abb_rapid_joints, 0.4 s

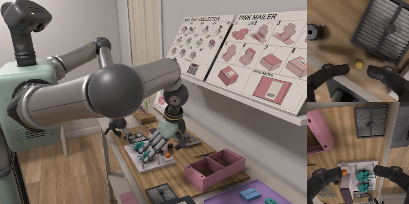R joints 126 61 -121 118 -71 23 -32, 465 -268 175, 1 25 -97, -100 1 0, 46, tips 0 -32 129, 23 100 132, 0 31 131, -23 100 131. L joints 111 25 -129 132 -67 -13 -50, 407 181 33, 19 17 -97, 49 -87 -5, 25, tips 0 23 129, 23 -102 130, 0 -20 130, -23 -102 129. Torso joints 662. Base. Camera 145 -936 614, 35 88 -32, 92 -39 -4
T_ROB_R: MoveAbsJ [126.0,61.1,-120.7,117.8,-70.7,23.2,-31.9], vmax, fine, tool0;
T_ROB_R: g_MoveTo 45.6;
T_ROB_R: Set_thumb [0.0,-32.4,129.2];
T_ROB_R: Set_index [23.0,99.8,131.6];
T_ROB_R: Set_middle [0.0,30.9,130.8];
T_ROB_R: Set_ring [-23.0,100.2,131.3];
T_ROB_L: MoveAbsJ [111.0,24.8,-128.5,132.0,-67.2,-13.2,-49.5], vmax, fine, tool0;
T_ROB_L: g_MoveTo 24.9;
T_ROB_L: Set_thumb [0.0,22.6,128.9];
T_ROB_L: Set_index [23.0,-102.1,129.5];
T_ROB_L: Set_middle [0.0,-20.0,130.4];
T_ROB_L: Set_ring [-23.0,-102.2,129.2];
Set_torso [662.4];
Set_base [0.0,0.0,0.0];

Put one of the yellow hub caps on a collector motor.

T_ROB_R: g_MoveTo 45.7;
T_ROB_R: Set_thumb [0.0,-32.7,129.2];
T_ROB_R: Set_index [23.0,103.4,128.1];
T_ROB_R: Set_middle [0.0,30.8,130.7];
T_ROB_R: Set_ring [-23.0,103.3,128.3];
T_ROB_L: MoveAbsJ [108.1,24.2,-129.8,130.4,-66.2,-16.1,-50.3], vmax, fine, tool0;
T_ROB_L: g_MoveTo 17.5;
T_ROB_L: Set_thumb [0.0,20.9,127.4];
T_ROB_L: Set_index [23.0,-101.3,129.9];
T_ROB_L: Set_middle [0.0,-15.8,128.9];
T_ROB_L: Set_ring [-23.0,-101.1,131.1];
